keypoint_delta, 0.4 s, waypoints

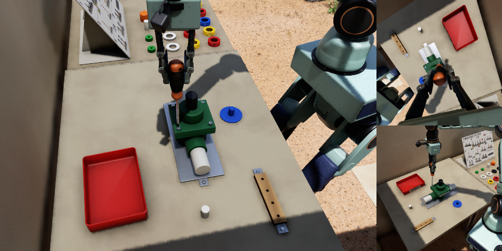R -24 440 557, 0 100 -1, -100 0 -1, 32. Base. Camera 717, 0 74 67, 100 -1 0

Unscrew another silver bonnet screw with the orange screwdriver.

R500500501475500466525500536 B500500500
